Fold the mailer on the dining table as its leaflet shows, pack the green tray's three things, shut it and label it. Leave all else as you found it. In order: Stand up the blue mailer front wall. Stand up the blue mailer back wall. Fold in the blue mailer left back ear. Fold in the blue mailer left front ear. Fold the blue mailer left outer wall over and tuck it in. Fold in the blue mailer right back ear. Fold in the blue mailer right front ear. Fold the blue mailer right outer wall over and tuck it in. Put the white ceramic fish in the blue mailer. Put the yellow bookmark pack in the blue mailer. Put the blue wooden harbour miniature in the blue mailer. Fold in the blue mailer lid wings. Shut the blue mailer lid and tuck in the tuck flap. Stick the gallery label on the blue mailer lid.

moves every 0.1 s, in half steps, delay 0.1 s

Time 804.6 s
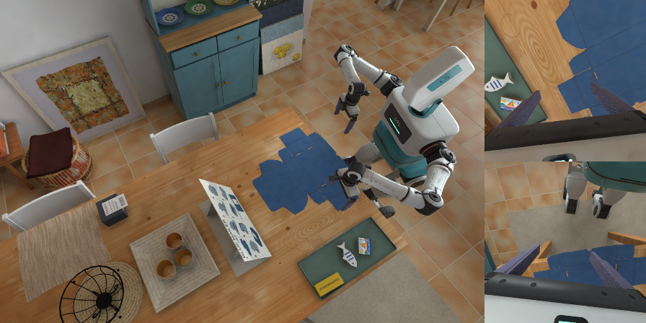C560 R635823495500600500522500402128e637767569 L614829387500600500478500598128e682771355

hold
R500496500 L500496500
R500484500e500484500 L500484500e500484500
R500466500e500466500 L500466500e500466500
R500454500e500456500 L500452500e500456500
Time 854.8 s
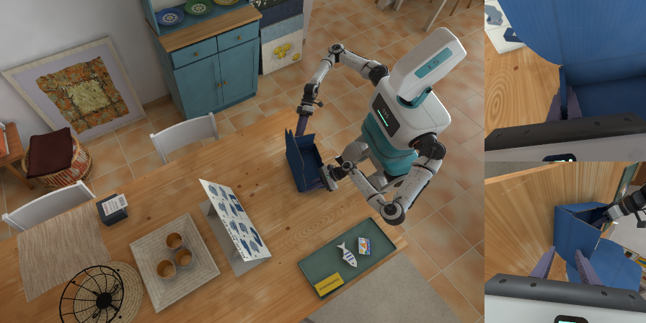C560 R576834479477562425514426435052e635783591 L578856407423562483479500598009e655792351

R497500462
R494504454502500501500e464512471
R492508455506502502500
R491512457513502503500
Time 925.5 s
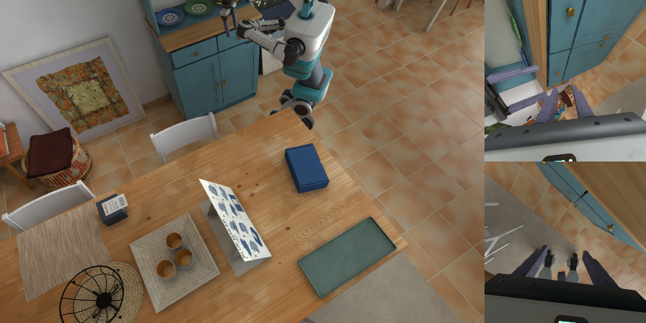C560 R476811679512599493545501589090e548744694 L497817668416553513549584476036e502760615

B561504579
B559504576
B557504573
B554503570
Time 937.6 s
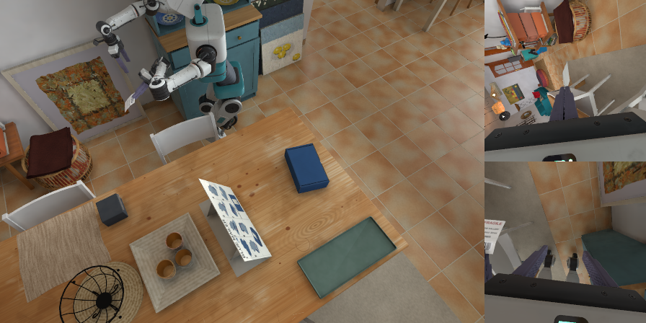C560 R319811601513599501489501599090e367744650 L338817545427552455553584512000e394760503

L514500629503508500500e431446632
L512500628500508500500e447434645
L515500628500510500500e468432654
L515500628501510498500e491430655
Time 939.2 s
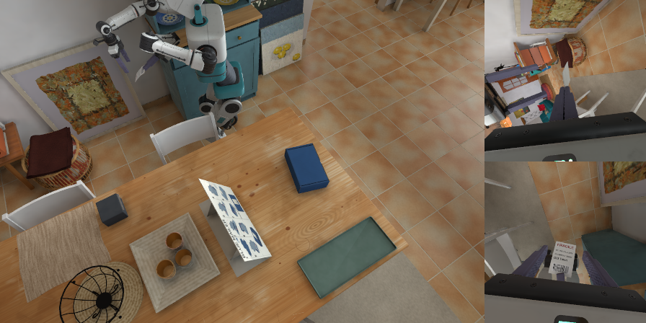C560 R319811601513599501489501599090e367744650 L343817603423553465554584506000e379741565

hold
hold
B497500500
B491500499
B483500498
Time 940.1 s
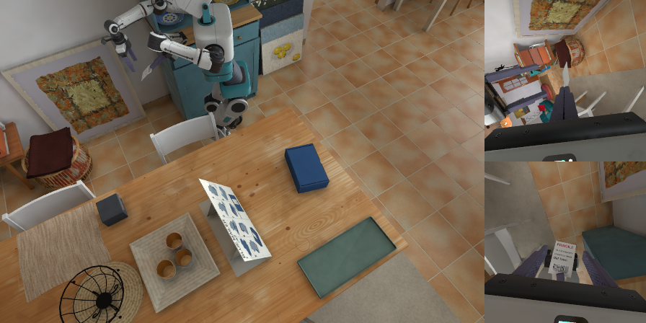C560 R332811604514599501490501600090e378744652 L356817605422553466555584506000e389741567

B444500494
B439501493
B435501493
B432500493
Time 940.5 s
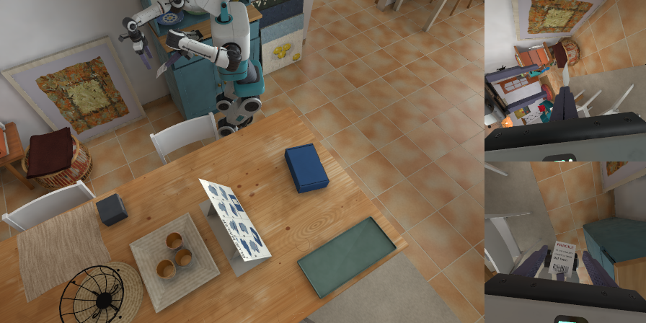C560 R357811609514599500492501600090e403744656 L381817610422553467555584504000e412741571

L500500500 B431500493
B431501493
B432501493
B434500493
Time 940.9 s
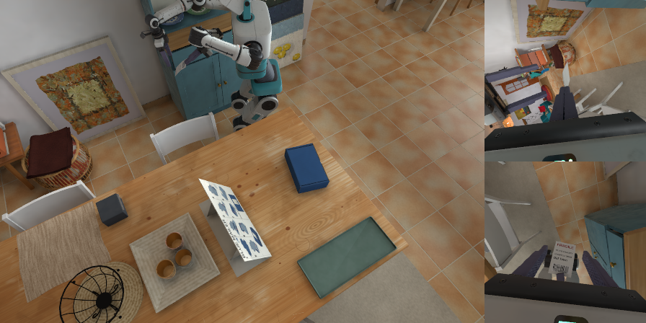C560 R387811614513599500494501600090e433744661 L411817615421553469555584503000e441741575

B438500493
B442500494
B448500495
B454500495
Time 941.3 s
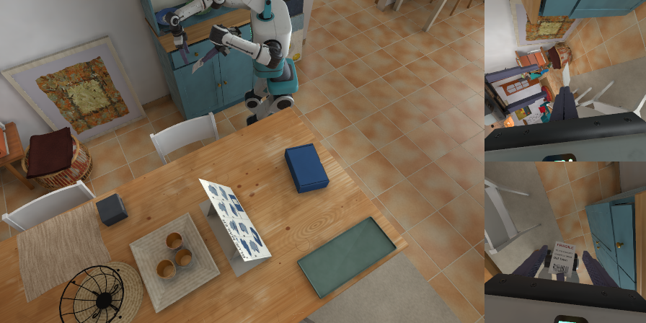C560 R414811619513599500496501600090e462744664 L437817619420553471555584502000e467741578

B462501496
B470500497
B478500498
B487500498
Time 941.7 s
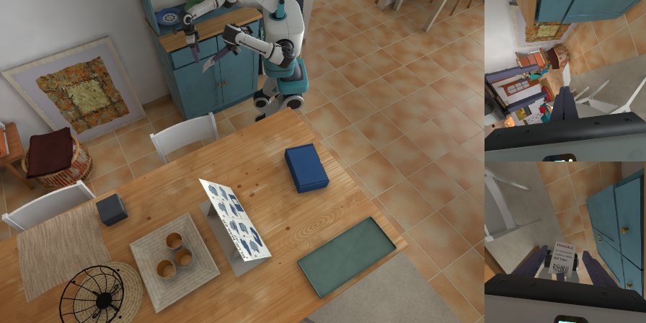C560 R429811621513599500497501600090e479744666 L453817620420553472555584502000e484741580

B494500500
B495500507
B488500517
B479500528
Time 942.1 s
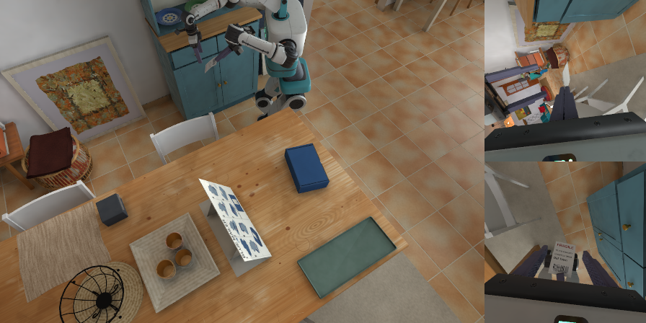C560 R432811620514599500496501600090e483744666 L456817619420553471555584502000e489741580

R505498497 L504498498 B470499539
B463498548
R501500498 B456498556
R501498498 L501498498 B451497563
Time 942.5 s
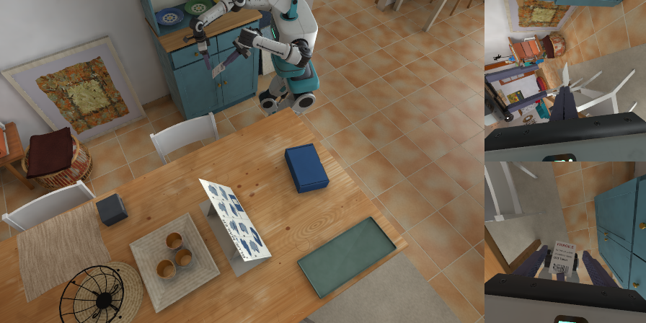C560 R448811604514599502484501599090e491744657 L471817606425553461554584509000e506741572

B447497569
B444496574
B442496577
B440495579
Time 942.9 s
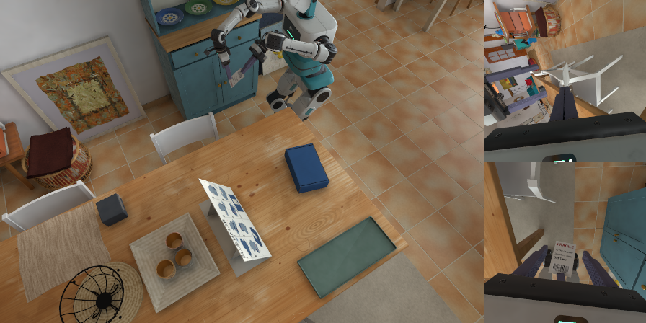C560 R479811581513599505463500593090e509744643 L501817589435553446551584520000e541741563

B440495579
L502500501 B441496577
B444496574
R498500499 B447497570
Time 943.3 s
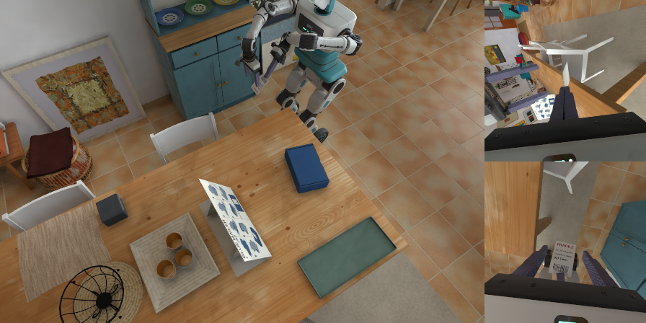C560 R518811566511599508442500582090e533744632 L538817578449553432545584532000e582741562

B451497565
B457497557
B463498549
B470499540
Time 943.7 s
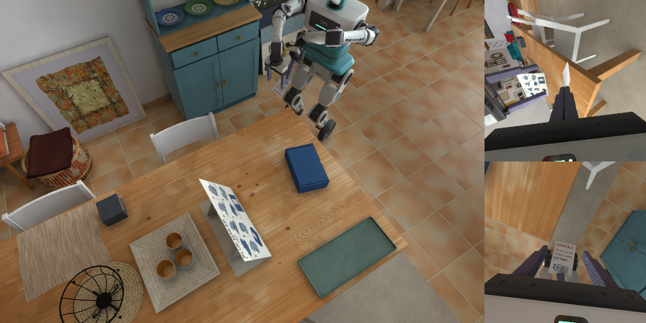C560 R551811560509599509428500569090e554744628 L568817576463553424538584540000e616741569

R497502500 L497500500 B477500530
B485500520
B493500509
R497500500 L497502500
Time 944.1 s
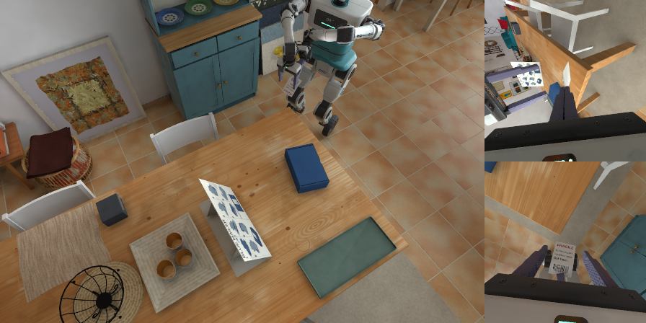C560 R565811559509599510422500563090e564744627 L581817577469553421534584543000e632741575

hold
hold
hold
R500500500
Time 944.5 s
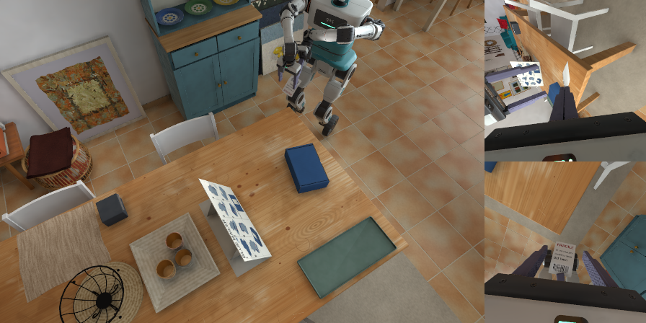C560 R565811559509599510422501563090e564744628 L580817577470553421534584543000e632741575

B504500505
B512500515
B523500527
R501502496 B533501539
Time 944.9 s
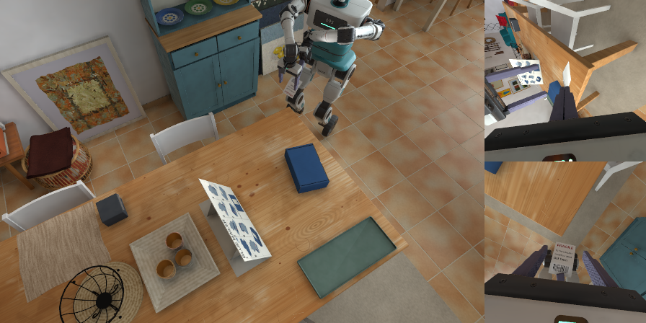C560 R566810554509599510421501561090e563744624 L581817573472553420533584543000e633741573

L501502496 B542502550
B549503560
B554503567
R501502498 B559504572
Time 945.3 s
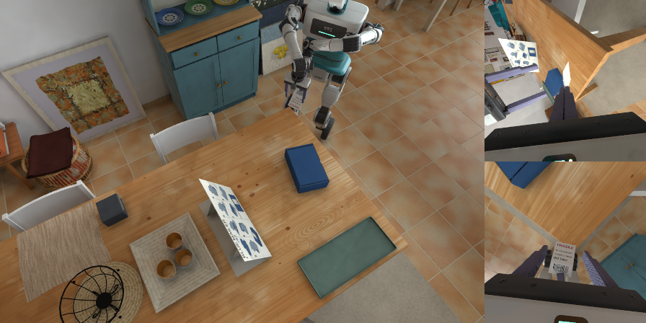C560 R575811526507599511412501547090e561744598 L587817546485553416526584548000e637741557

B562504575
L501500498 B563505576
B561505576
B559504573
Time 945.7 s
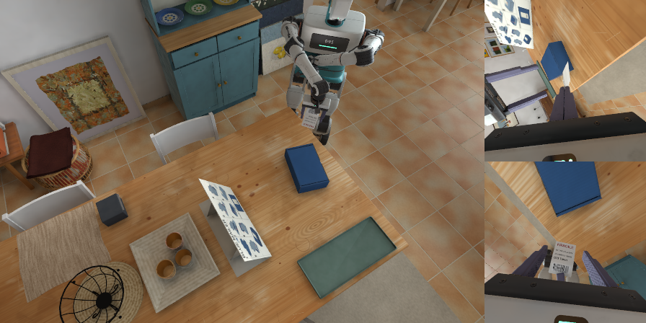C560 R594811489504599513403501526090e565744557 L601817512504553415514584553000e648741534

B555503568
B549503560
B542503551
B534502541
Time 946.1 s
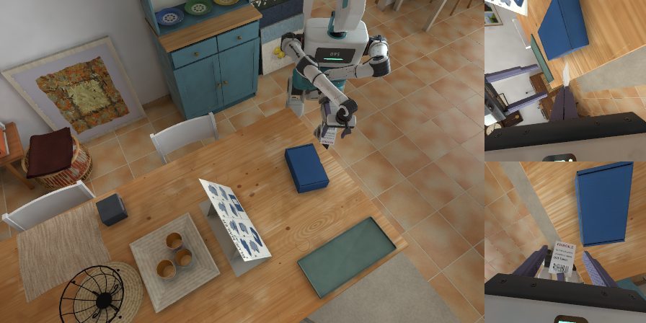C560 R618811462501599514400500506090e577744521 L621817485521553418503584555000e662741516

R499498502 B524501530
B514500518
L497498503
R497498500 L496498502
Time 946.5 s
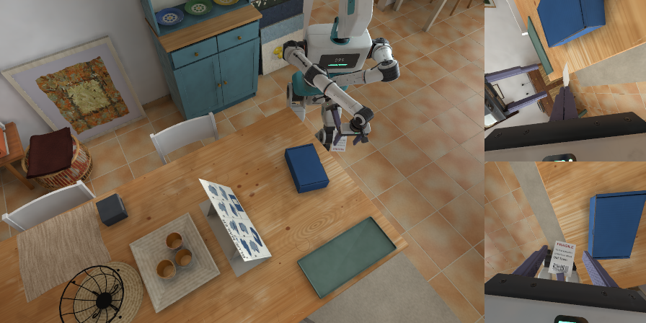C560 R629811453500599514400500498090e585744505 L630817476527553420499584555000e670741508

hold
hold
hold
hold
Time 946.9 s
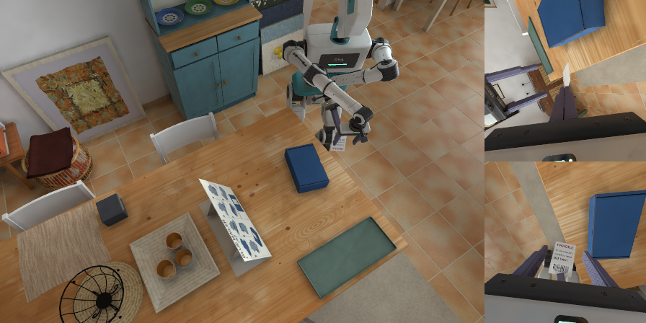C560 R628811453501599513400501499090e584744505 L629817476527553420499584555000e670741509

hold
R461502491500526500500 L467500471500528500500
R419502483500550500500 L436500443498558499500
R400502478500560500500 L422500434498570499500
R404502479500560500500 L421500436498570499500e561482501
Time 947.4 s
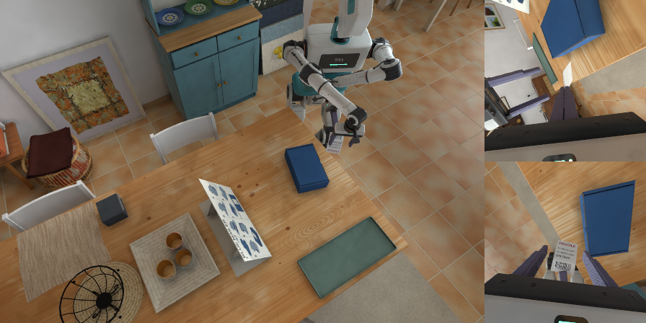C560 R620811451503599513401501517090e575741504 L622817470511552416510584553000e674739508

R407502481503560500500e415494503 L422498437498570499500e566486502
R403502480503560500500e421498505 L421498441498572499500e567498500
R404504479502558501500e427498510 L422498444498572499500e562508499
R404504479500558503500e429506512 L425500447498572499500e549516496
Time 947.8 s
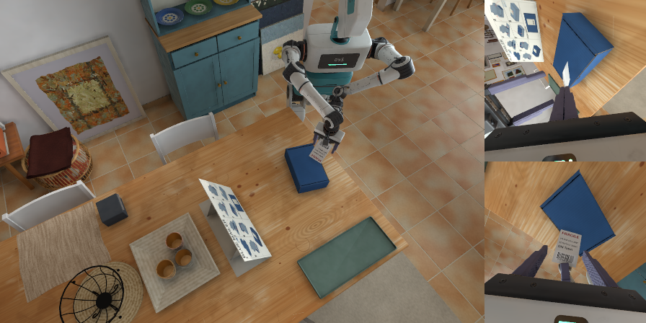C560 R599812447509599511419501559090e557739505 L605817457468552421536584540000e687737508

R404502479500560500500 L426500448498572499500e531524494
R404504479500560500500 L434500451498568499500e510532490
R404502479502558501500e447512514 L461498471499542502500e502524491
R411502479502554501500e454516512 L489498491499516502500e501510496
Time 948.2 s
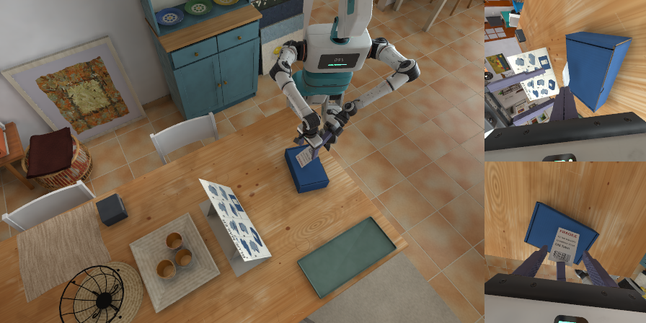C560 R578812442513599506453501588090e542740508 L590817446434552446552584516000e693741507

R443502487500534500500 L497500500e503504500
Le501506498
R500500500
R502500501500500503500
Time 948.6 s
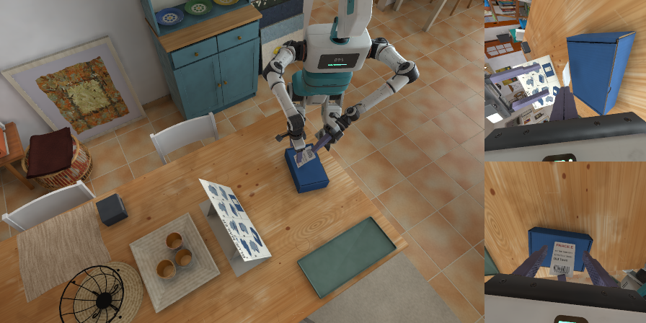C560 R565813439514599503478500597090e535742510 L588817445430551450553584512000e693743506

R500500500
hold
hold
L506520502
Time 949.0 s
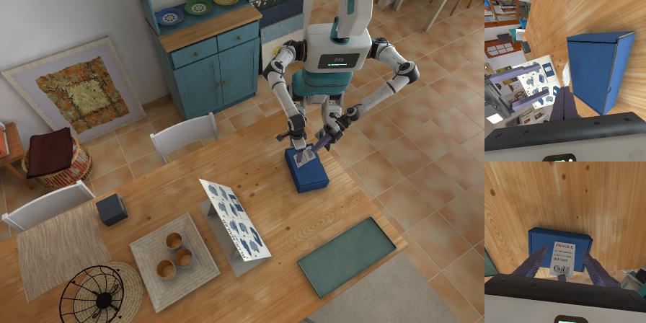C560 R565813439513599503478500598090e536742509 L588817445430551450553584512000e693743506

R502506501500500500460 L511540506500498500500
R513540503500500500460 L518546507
R525576507500498500460 L522542508
R529592508 L523542506
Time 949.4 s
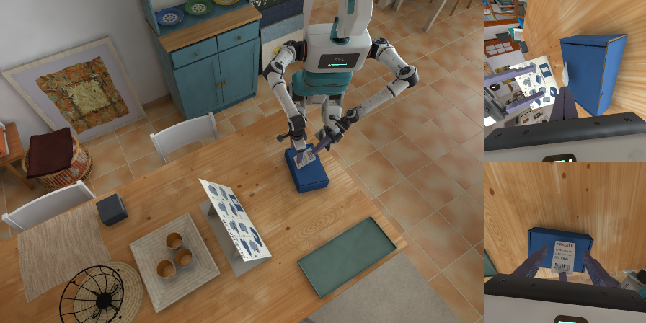C560 R567816440513599503478500597090e536743509 L590824446430551450553584513000e696749505

R525586507 L519542505
R519568505498500499462 L513538503
R512550504 L509532502500500500510
R506538502 L507518501
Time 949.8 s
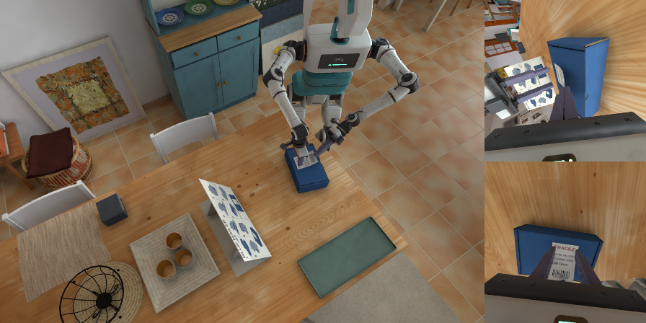C560 R572834441513599503477500597050e536750507 L594833447430551450553584512000e700758504

R506532499 L504504501501500498514
R504520501
L500500500500500500500
hold
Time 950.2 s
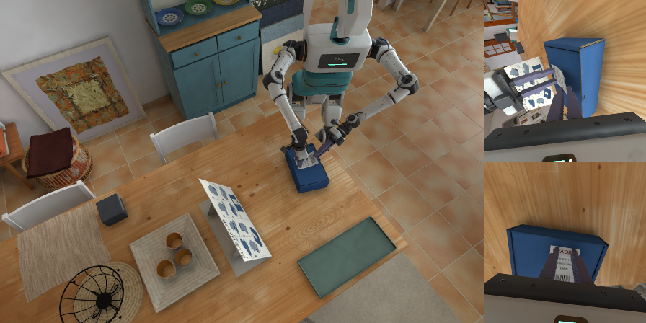C560 R573840442513599503477501597030e536753506 L595834447431552450553584513014e701759504

L503500500
L519494505503502497500
L538492507507506495486
L546502509513514490500
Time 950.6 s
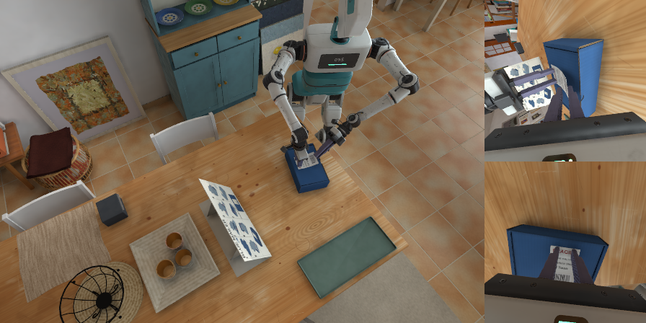C560 R573840442513599503477501597030e536753506 L597834448431552450554583513014e702758504

L546518509521522484500
R503510500501500498500 L532532505525524482500
R507510501 L514544501525522482500
R525510505 L498552499521520484500
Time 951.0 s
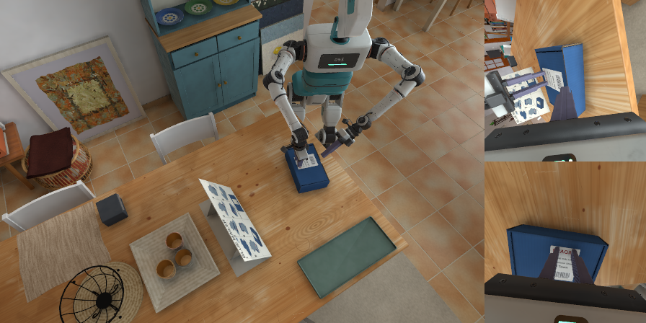C560 R573840442513599503477500597030e536753506 L606837449431565468564576515000e701748506

R547510512 L490548497519516487500
R559510517 L491532498512508492500
R561510514 L492518501
R561510516
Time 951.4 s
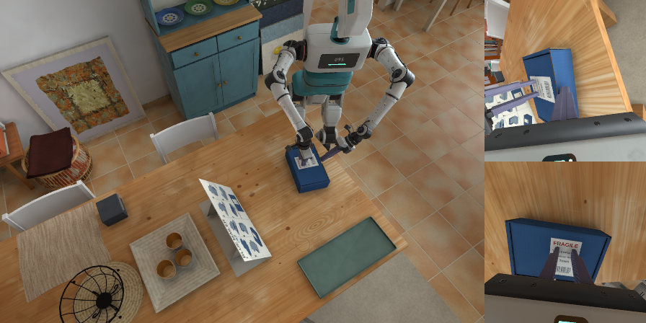C560 R580840443513599503477500597030e539752505 L606845449435574485572567517000e688750504

R564510516
R564510516
R557508515
R538508510
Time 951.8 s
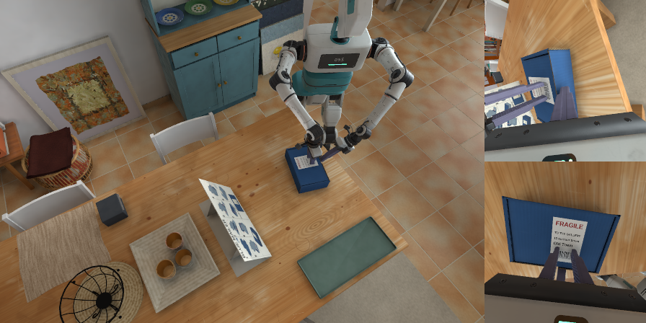C560 R592840446512599503477500597030e544751504 L606846449435574485572567517000e688750504

hold
hold
hold
R494464501e494476508 L532490502501500493500e519482505
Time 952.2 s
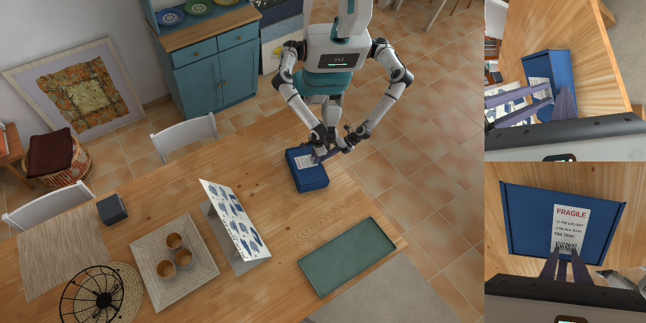C560 R596840447513599503477500597030e546751503 L605846449435574485572567517000e688750504

R480426499501500498540 L566476504504500485540e534462512
R447420496500502500540 L580462503504500483540e533450516
R421442495500500500540 L576458505505500481540e523448519
R404458492500500500540 L570452500506500477540e516448521
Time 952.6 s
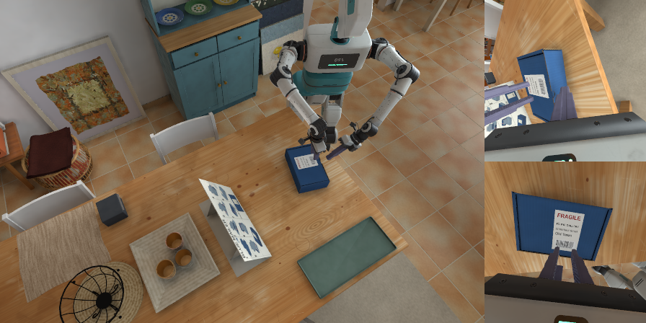C560 R591829447513599503477500597030e543745506 L617842450441580486578560518002e693743506

R401464489500500500540 L565444496506500477540e509452520
R401464492500500500522 L562440496506500477538e506456521
R401464492 L564442498506500477500e509466518
R402464490 L562440496506500477500e512472517
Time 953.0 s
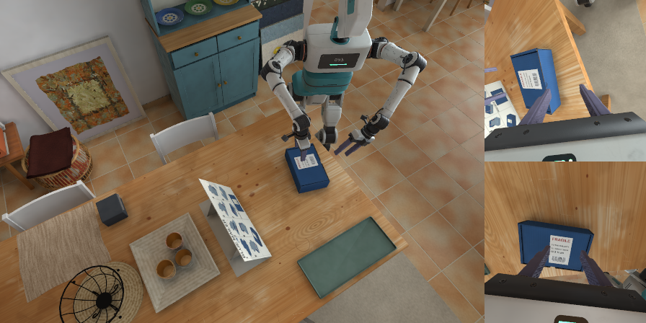C560 R570820445514599503477500597080e532742511 L631830449456589489587545521080e696732511

R408468493 L558444498506500477500e510480513
R444480496 L535466498504500485500
R481494498 L511490499
hold
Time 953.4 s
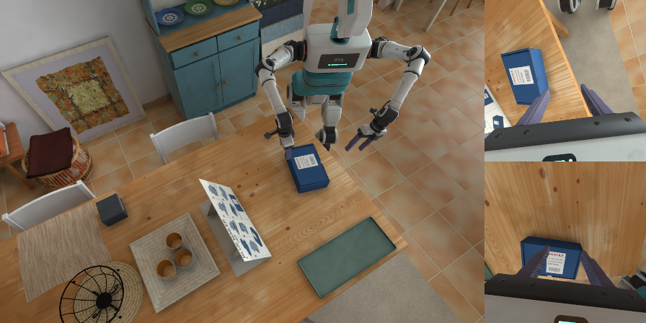C560 R552814444514599503477500597080e526742515 L642819449470595493592531522080e699727514

hold
hold
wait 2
L497502500
hold
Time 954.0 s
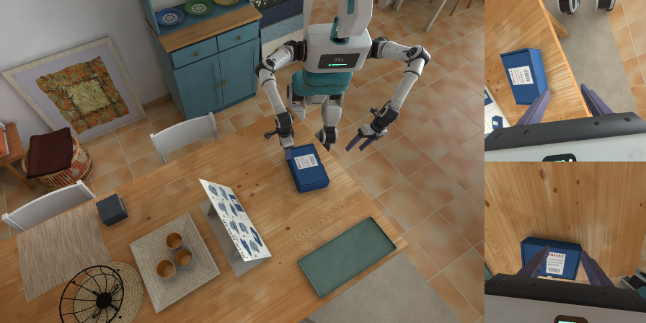C560 R552814443513599503477500597080e526742515 L643819449470595493592531522080e698728514

hold
hold
hold
hold
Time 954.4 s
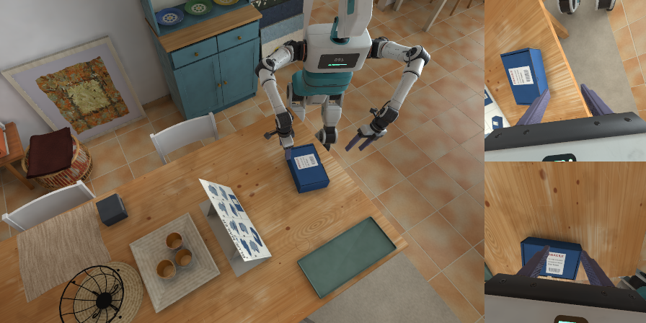C560 R552814443513599503477500597080e526742515 L642819449470595493592531522080e698728514

hold
hold
hold
hold
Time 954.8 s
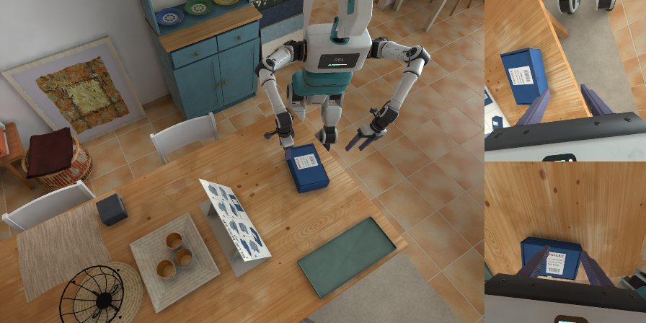C560 R552814443513599503477500597080e526742515 L642819449470595493592531522080e698728514

done
